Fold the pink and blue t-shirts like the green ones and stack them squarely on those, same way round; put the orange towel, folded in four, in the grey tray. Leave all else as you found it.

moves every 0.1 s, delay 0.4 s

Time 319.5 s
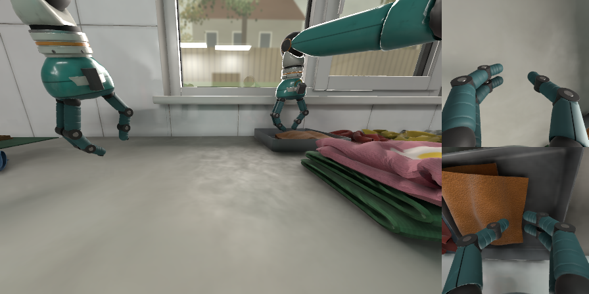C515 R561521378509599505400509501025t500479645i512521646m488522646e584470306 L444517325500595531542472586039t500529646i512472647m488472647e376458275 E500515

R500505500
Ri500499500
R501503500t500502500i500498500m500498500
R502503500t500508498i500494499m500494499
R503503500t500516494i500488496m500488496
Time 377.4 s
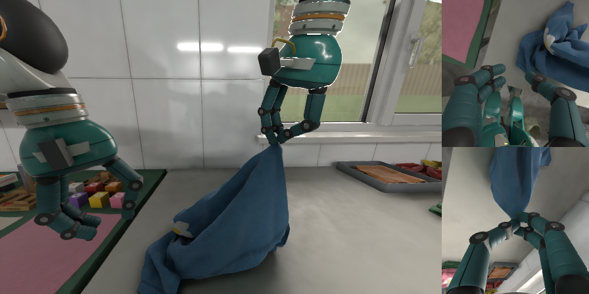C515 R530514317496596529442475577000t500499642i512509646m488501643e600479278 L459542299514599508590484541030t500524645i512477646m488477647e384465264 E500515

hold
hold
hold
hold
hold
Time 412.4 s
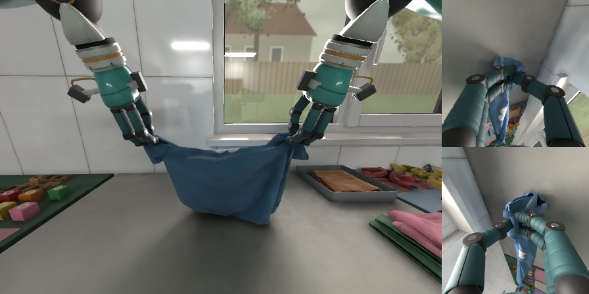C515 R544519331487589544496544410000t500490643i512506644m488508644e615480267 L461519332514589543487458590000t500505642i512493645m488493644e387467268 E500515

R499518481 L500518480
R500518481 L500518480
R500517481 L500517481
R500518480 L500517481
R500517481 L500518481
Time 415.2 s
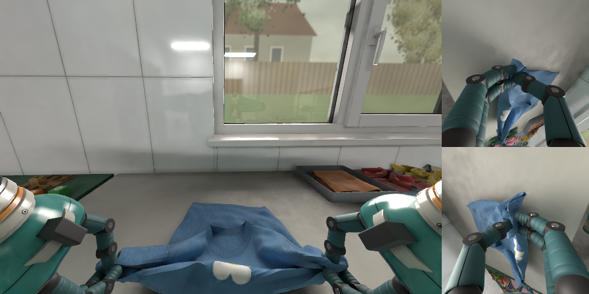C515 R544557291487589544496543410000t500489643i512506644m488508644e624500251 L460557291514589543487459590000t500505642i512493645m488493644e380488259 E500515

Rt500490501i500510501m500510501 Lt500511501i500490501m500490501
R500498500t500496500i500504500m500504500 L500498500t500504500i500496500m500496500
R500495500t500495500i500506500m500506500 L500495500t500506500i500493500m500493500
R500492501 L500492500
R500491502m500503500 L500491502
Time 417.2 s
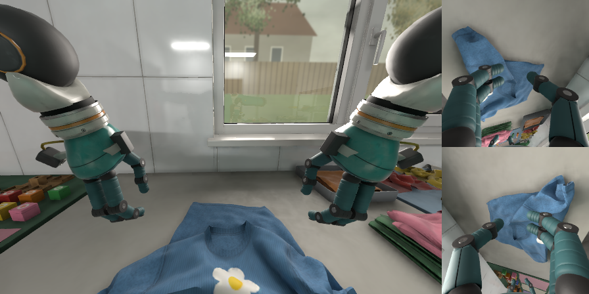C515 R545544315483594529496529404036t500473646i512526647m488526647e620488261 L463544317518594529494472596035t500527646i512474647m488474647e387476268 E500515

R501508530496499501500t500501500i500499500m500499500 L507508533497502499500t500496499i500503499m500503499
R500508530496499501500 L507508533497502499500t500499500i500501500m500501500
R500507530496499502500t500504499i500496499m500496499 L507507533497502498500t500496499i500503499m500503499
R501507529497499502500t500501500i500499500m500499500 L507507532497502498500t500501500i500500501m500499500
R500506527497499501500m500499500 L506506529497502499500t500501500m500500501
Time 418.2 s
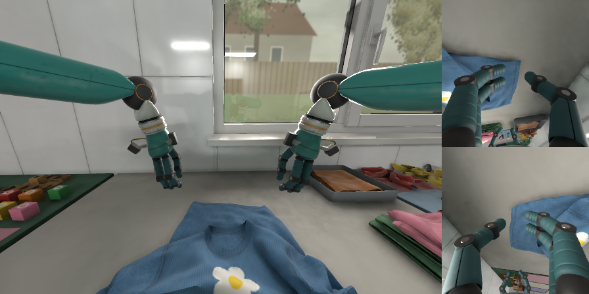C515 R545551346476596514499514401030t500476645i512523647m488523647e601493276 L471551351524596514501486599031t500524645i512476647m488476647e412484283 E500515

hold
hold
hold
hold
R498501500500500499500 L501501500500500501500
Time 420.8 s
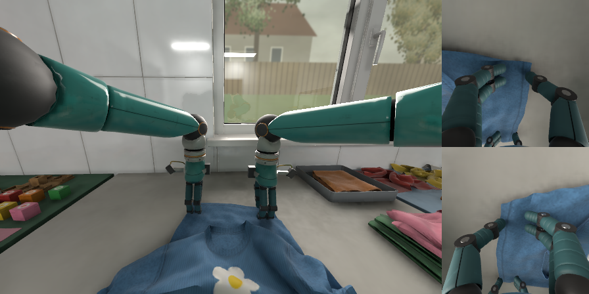C515 R532573343500600500503500400030t500476645i512522646m488522646e575500284 L483573349500600500504500600029t500524645i512478647m488478646e447495287 E500515

R501502499i500486495m500486495 L499500500t500485494i500513496m500513496
R501500499t500509497i500491498m500491498 L500499499t500492498i500509498m500509498
R501500498t500506499i500493499m500493499 L500499498m500507499
Rt500509497i500491498m500491498 L500500498t500490496i500511496m500509497
R500501498t500513494i500488495m500488495 L500501498t500487494i500513495m500512496
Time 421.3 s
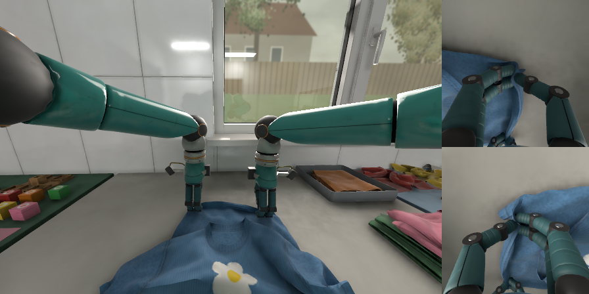C515 R532574342500600500503500400000t500495638i512508642m488508642e576501283 L483573348500600500504500600000t500506639i512492643m488493642e445494287 E500515

R500501497t500514493i500487495m500487495 L500501498t500486493i500514494m500512495
Lt500485493m500513495
Rt500514492i500487494m500487494 Lt500485492i500515493m500513494
Rt500515492i500487494m500486494
Lt500484492m500514494
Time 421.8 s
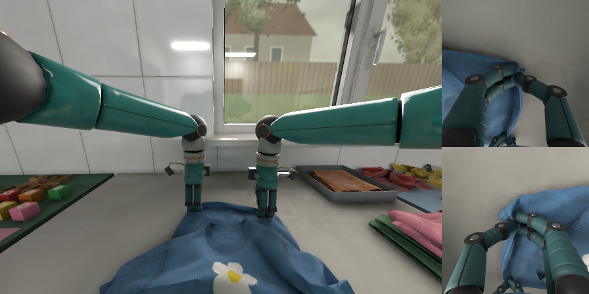C515 R532573341500600500503500400000t500495641i512507644m488507644e577501283 L483573347500600500504500600000t500506641i512493644m488494644e444494287 E500515

hold
Rt500516492i500486494 Lt500484491i500516493m500514493
Lt500483491
Ri500486493m500486493 Lm500515493
R500501499t500517491i500485493m500485493 L500499499i500517492
R500498499 L500497498501500500500
R500493498501501500500 L500493498
R500488497m500484492 L500488497501500499500t500482490
R500483496502500500500t500517490i500484492 L500483495502500499500m500516492
R500480496502500500500e511487500 L499480494503499500500
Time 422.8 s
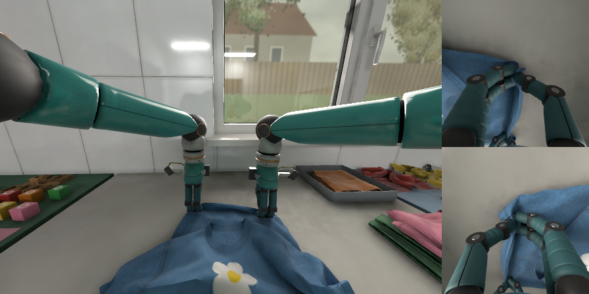C515 R532572341500600500503500400000t500496642i512507645m488507645e577500283 L483572346500600500504500600000t500506642i512493645m488494645e442493287 E500515

R500478496503500500500 L499478493502499500500
R500476495503500501500 L500476492502500499500i500518491
R500475494502501501500 L500476492502500499500
R500475494502501500500 L500475492503499499500
R499475495503500500500 L500475492503499499500
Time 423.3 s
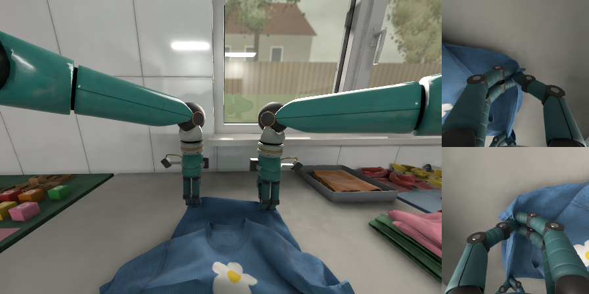C515 R532563339500600505502505400000t500496642i512507645m488507645e583496283 L483563344500600504504496600000t500505642i512493645m488495645e433487288 E500515

R500475495503500501500 L499476492502500500500e488482499
R500475495502500501500 L500475493502500500500
R500475494502501501500 L500475493503500499500
R500475495503501500500 L500475492503500499500
R500475495503500500500 L499476492502499500500
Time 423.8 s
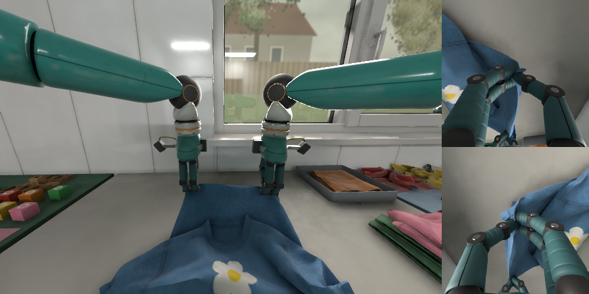C515 R532548336498599511501511401000t500496642i512507645m488507645e590489282 L483548339502599510503490599000t500506642i512494645m488495645e425479287 E500515

R500475495502500500500 L500475493502499500500
R500475495502501501500 L500475493502500499500
R500475495503500501500 L500475493503500499500
R500475494503500500500 L499475493503499499500
R500474494502500500500 L499475493502499500500
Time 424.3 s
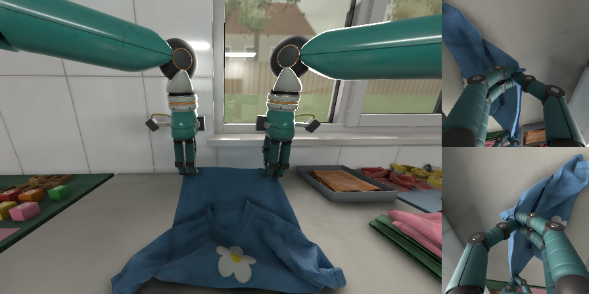C515 R532536334498599515500515401000t500496642i512507645m488507645e594483281 L483536336502599515502485599000t500506642i512494645m488495645e419471286 E500515

R500474495502501501500 L499475494502500500500e495483496
R500475496 L501475494502500499500
R499475496501500500500 L500475494
R499475495501500500500 L499475494501500499500
R499475495501500501500e502484498 L499474495
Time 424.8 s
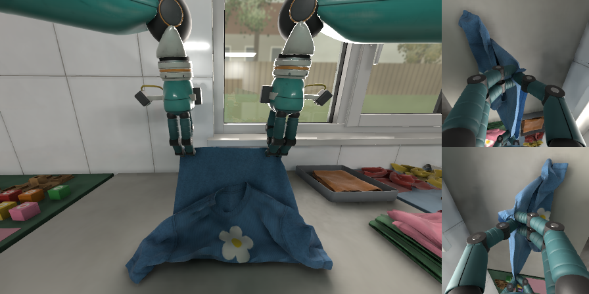C515 R532522331497598520499520402000t500496642i512507645m488507645e596477280 L483522332504598520501480598000t500506642i512494645m488495645e415463284 E500515

R500474496502499501500 L499474495501500500500
R500475496 L500474495501500500500
R500476495501500500500 L499476496501500499500
R499474496 L499474496501501499500
R498474496501500501500 L499474496501501500500
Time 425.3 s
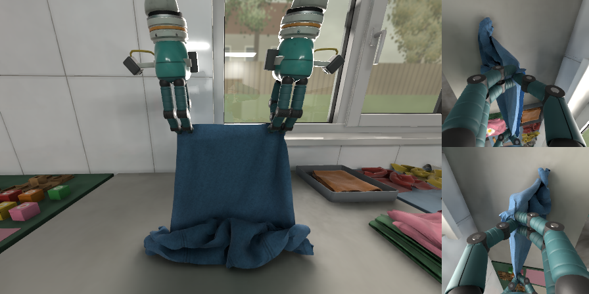C515 R531508328495597523499523403000t500496642i512507645m488507645e597469280 L482508329505597523501477597000t500506642i512494645m488495645e413456282 E500515

R499474496501500501500 L499475495501500500500
R500475495501500501500 L499474495502500499500
R499474496502500500500 L499474496e498485494
R499475495501500500500 L499474496501500499500
R499474496501500501500e500480496 L499475496501500499500
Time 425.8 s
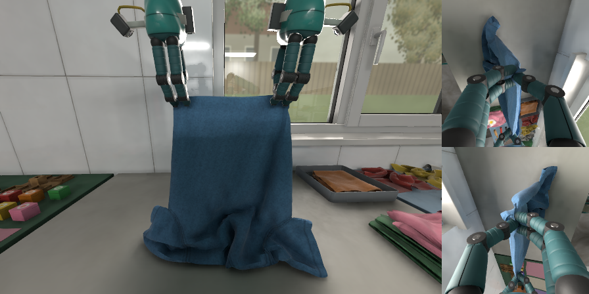C515 R531493326494597525499525403000t500496642i512507645m488507645e597463279 L482493326506597525501475597000t500506642i512494645m488495645e412450280 E500515

R500474496e501476493 L499474496
R500474495502499500500e499479494 L499474496501500500500
R499474495e497483496 L499474495502500500500
R499476496501500501500e498483495 L499476496
R499477497e499480493 L499476497501500499500
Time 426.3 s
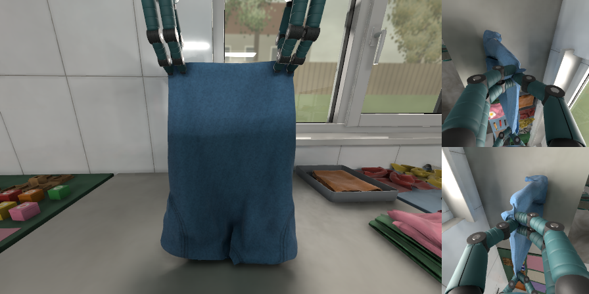C515 R531480324493596527499527404000t500496642i512507645m488507645e596453278 L481480324508596527501473596000t500505642i512494645m488495645e411443277 E500515

R499478497501500500500e498482494 L500477496
R500483497501500500500 L499483496501500500500
R500486497 L499486498
R500490498 L500490499
R499495499e500493496 L500494499
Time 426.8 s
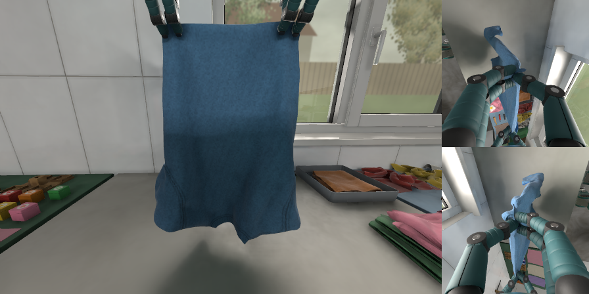C515 R530466322492595530499530405000t500496642i512507645m488507645e595443275 L481466322509595529501470596000t500505642i512494645m488495645e412437274 E500515

R499498500
R500498500
L500501500500500499500
hold
hold
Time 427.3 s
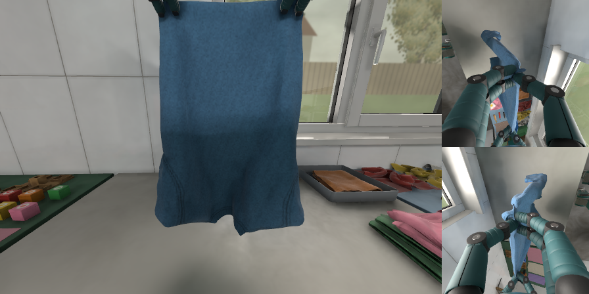C515 R530462321492595531499531405000t500496642i512507645m488507645e594440273 L481462321508595530501469595000t500505642i512494645m488495645e413435273 E500515

L500500500
hold
hold
hold
hold
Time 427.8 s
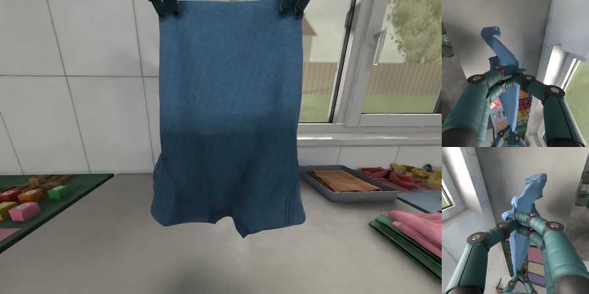C515 R530462321492595530499530405000t500496642i512507645m488507645e594440273 L481462321509595530501469595000t500505642i512494645m488495645e413435273 E500515

hold
hold
hold
R500498499501500500500 L500498499
R500497499e501501502 L500497499501500500500e500501502
Re500505507 Le500505506
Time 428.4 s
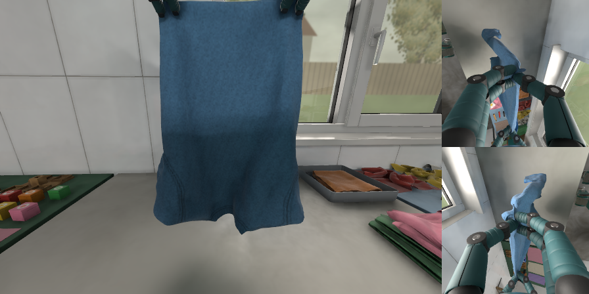C515 R530462321492595530499530405000t500496642i512507645m488507645e594440273 L481462321509595530501469595000t500505642i512494645m488495645e413435273 E500515

R500500500e499510511 Le501510510
Re498511511 Le502511511
Re498511510 Le503510510
R500499499e496513511 L500499499e505513510
R500499499e494513510 L500498499500500500500e506513509
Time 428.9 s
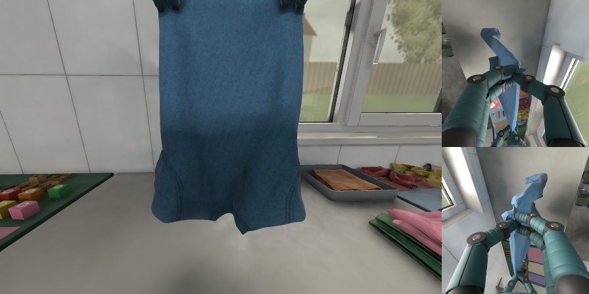C515 R530459321492595531499531405000t500496642i512507645m488507645e594439276 L481459321509595531501469595000t500505642i512494645m488495645e413434276 E500515

R500499500500500500500e494512508 L500499500e506512507
R500499500e496508505 Le505508505
Re497504503 L501501500
L501500500
hold
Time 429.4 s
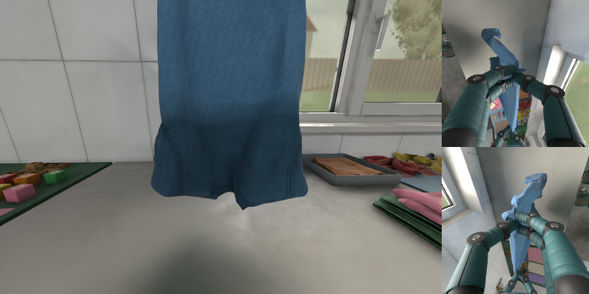C515 R530443322492595531499531405000t500496642i512507645m488507645e592431283 L481443323509595531501469595000t500505642i512494645m488495645e415426282 E500515

hold
hold
hold
hold
hold
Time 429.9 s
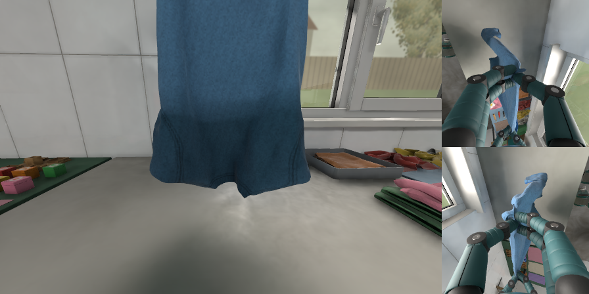C515 R530442322491595531499531405000t500496642i512507645m488507645e591430284 L481441323509595531501469595000t500505642i512494645m488495645e415426283 E500515

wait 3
R500500498 L500501498
R500501496499500500500e502496497 L499501496499500500500e497496496
R500501493e504494494 L499501492e495493493
R500501489499500500500e505494493 L499501488499500500500e495493493
R499502484498500500500e506493492 L499503484498500500500e494493492
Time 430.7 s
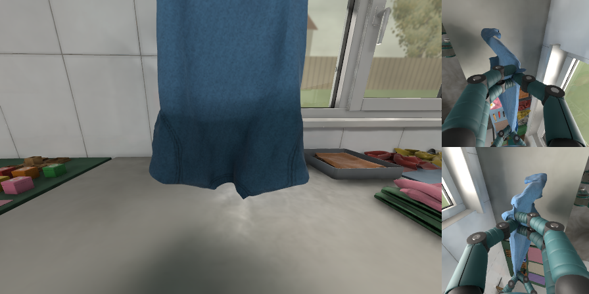C515 R530442322492595531499531405000t500496642i512507645m488507645e591430284 L481442322509595531501469595000t500505642i512493645m488495645e415426283 E500515

R499502481497500500500e507490490 L499502481497500500500e493491490
R499503478496500500500e508489488 L499503478496500500500e493493491
R499503476496500500500e508489487 L499503477496500500500
R499503476496500500500e507489487 L499504476496500500500
R499503476496500500500e506489487 L498503476497500500500
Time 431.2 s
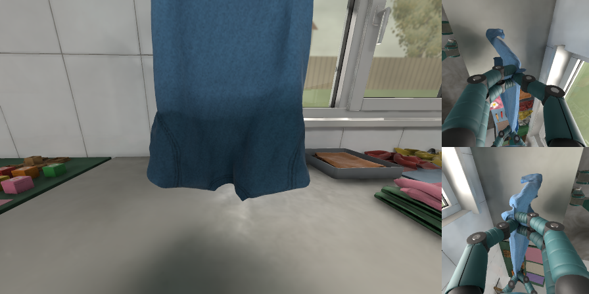C515 R529443315492596528499528404000t500496642i512507645m488507645e594426279 L480443315509596528501472596000t500505642i512493645m488495645e412422279 E500515

R499504476496500500500e505493490 L498503476497500500500
R499504476497500500500 L499503476496501500500
R499503476497500500500 L499503476496500500500
R499503476496500500500 L499504476496500500500
R499505476495500500500 L499506476495500500500
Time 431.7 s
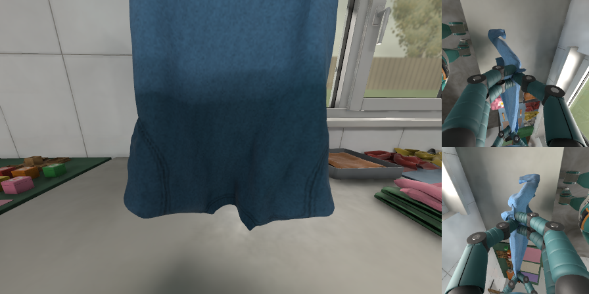C515 R529444301492597521499521402000t500496642i512507645m488507645e598420273 L479444301509597521501479598000t500505642i512493645m488495645e408420276 E500515

R499507476495500500500 L499507477495500500500e496498496
R500508477495500500500 L499507477495500500500e496497495
R500509478494500500500 L500508478494500500500e496499497
R500512482494500500500 L500513482494500500500
R500515489496500500500 L500516488496500500500
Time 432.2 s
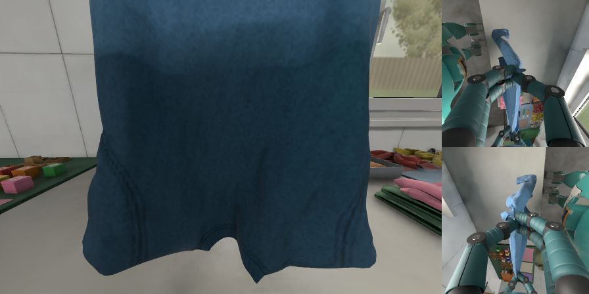C515 R528447287491599514499514401000t500496642i512507645m488507645e600420271 L479447288509599514501486599000t500505642i512494645m488495645e406420274 E500515

R500519500 L500519500
R500519510 L500518510
R500517517 L500517517
R500514520e502507504 L500514521501500500500
R500513522502500500500 L500513522e500507505
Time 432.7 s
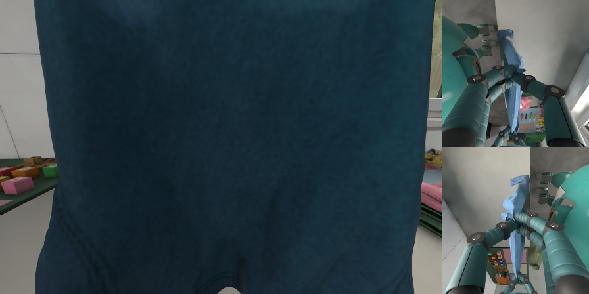C515 R528456282491599507499507400000t500496642i512507645m488507645e602422271 L479456282509599507501493600000t500505642i512494646m488495645e403422274 E500515

R500512522 L500512521502500500500e500506504
R500512520502500500500 L500513520e500507505
R500514520 L500515521502500500500e501508506
R500514520502500500500 L500514521502500500500
R500516520502500500500 L500515520502500500500
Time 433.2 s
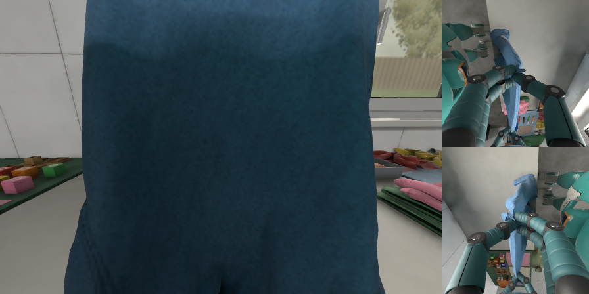C515 R528462292492599509499509400000t500496642i512507645m488507645e603426274 L479462292509599509501491600000t500505642i512494646m488495645e403427277 E500515

R500515519502500500500 L500516518502500500500
R500516519502500501500 L500516518502500500500
R500516518502500501500 L500516518502500500500
R500516518502500500500 L500516519502500500500
R500516518502500500500 L500516519502500500500
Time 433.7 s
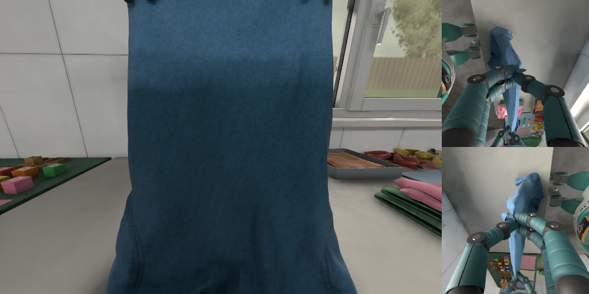C515 R528471304492599512499512401000t500496642i512507645m488507645e602431277 L479472304508599512501488599000t500505642i512493646m488495645e403432281 E500515

R500517519502500500500 L500516519502500500500
R500516519502500500500 L500517518502500500500
R500516519502500500500 L500517518502500500500
R500516519502500500500 L500516518502500500500
R500516518502500500500 L500516519502500500500
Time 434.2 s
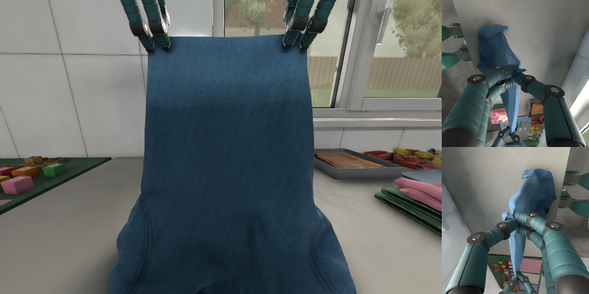C515 R528479313491599515499515401000t500496642i512507645m488507645e602436281 L479479313508599515501485599000t500505642i512493646m488495645e404437284 E500515

R500517518502500500500 L500516519502500500500
R500516519502500500500 L500517518502500500500
R500516518502500500500 L500516518502500500500
R500516518502500500500 L500516519502500500500
R499517518502500501500 L500516518502500500500
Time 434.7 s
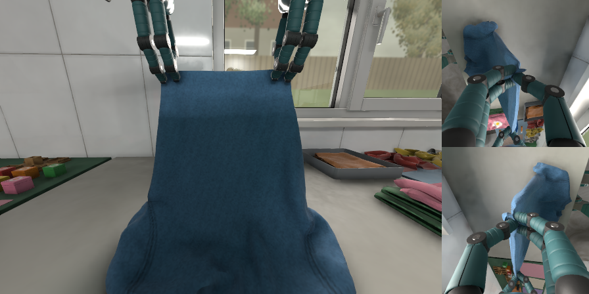C515 R528489324492598518499518402000t500496642i512507645m488507645e601442284 L479489325508598518501482598000t500505642i512493646m488495645e405442287 E500515

R500516519502500501500 L500517518502500500500
R500516519502500500500 L500517518502500499500
R500516518502500500500 L500516518
R499517518502500500500 L500517519502500500500
R500517518502500500500 L500517519
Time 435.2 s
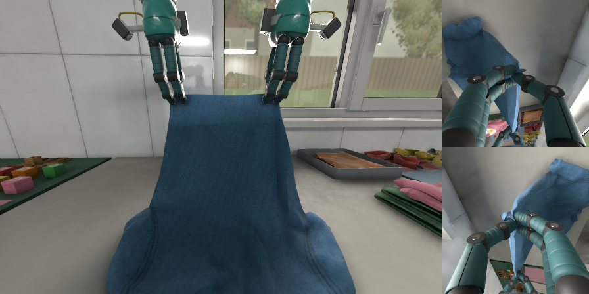C515 R528497333491597521499521402000t500496642i512507645m488507645e599447287 L479497334508597521501479598000t500505642i512493646m488495645e407448290 E500515

R500517518502500500500 L500517518502500500500
R500517518502500500500 L500516517503500500500
R500516518502500500500 L500517518503500500500e506506504
R500517518503500500500 L500517518502500500500
R500517518 L500516518502500500500
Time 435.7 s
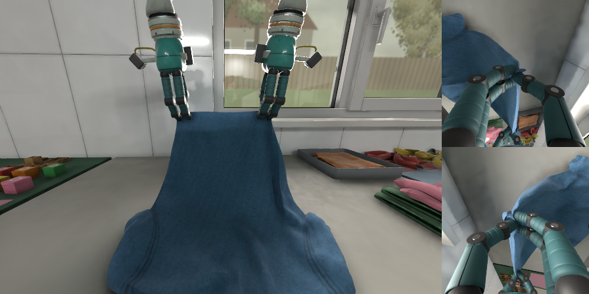C515 R528507344492597524499524403000t500496642i512507645m488507645e596453290 L479507345509597524501476597000t500505642i512493646m488495645e409454293 E500515

R500517518502500500500e494507504 L500517518502500500500
R500517518502500500500 L500517518503500500500
R499516518503500501500 L500517517
R499517518 L500517518502500500500
R500517518502500500500 L500518518502500500500
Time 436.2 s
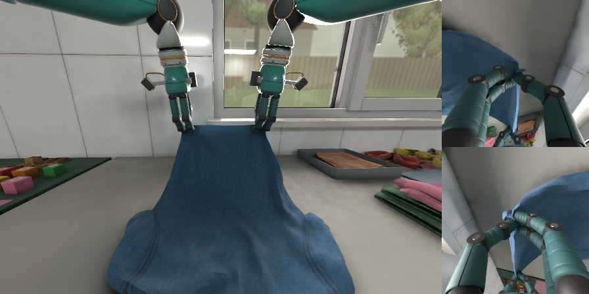C515 R529517354492596528500528404000t500496642i512507645m488507645e593458293 L479517355508596527501472596000t500505642i512493646m488495645e413458295 E500515

R500518518502500500500 L500517518503500500500
R500517517503500500500 L500517518
R500517517 L500517517502500499500
R500517518502501500500 L500517517502500499500
R500517518502501500500 L500517518503500500500
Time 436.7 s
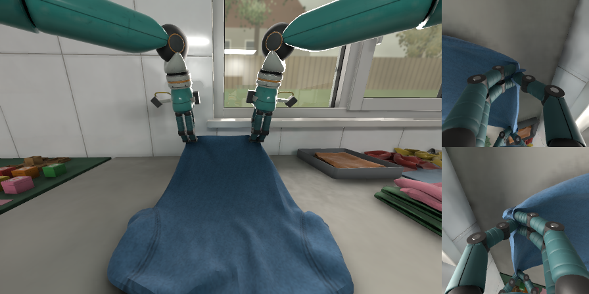C515 R529525363492595530499531405000t500496642i512507645m488507645e588464296 L479525364508595531501469595000t500505642i512493646m488495645e417464297 E500515

R500518518503500500500 L500518518
R500518517 L500517517502500500500
R500519516502500500500 L500518516503500500500
R500518514503500500500 L500518514503500500500
R500516513 L501517512502500500500
